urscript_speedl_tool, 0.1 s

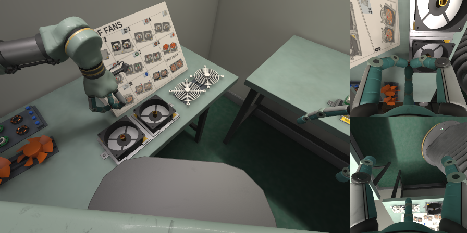R 377 348 170, 0 100 0, -99 0 -16, 142, tips 0 -82 147, 71 41 147, -71 41 147. L -215 440 349, 0 100 0, 97 0 -24, 7, tips 0 12 132, 10 -5 132, -10 -6 132. Base. Camera 543, 0 82 58, 100 0 0

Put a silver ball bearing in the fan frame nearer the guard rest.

speedl(in_tool([0.000, 0.000, 0.000, 0.00, 0.00, 0.00]), a=5) # right
rq_move(0) # right
set_thumb([0.000, 0.000, 0.000]) # right
set_index([0.000, 0.000, 0.000]) # right
set_middle([0.000, 0.000, 0.000]) # right
speedl(in_tool([0.108, 0.197, 0.011, 0.00, 0.00, 0.00]), a=5) # left
rq_move(255) # left
set_thumb([0.000, 0.000, 0.000]) # left
set_index([0.000, 0.000, 0.000]) # left
set_middle([0.000, 0.000, 0.000]) # left
set_base([0.000, 0.000, 0.00])
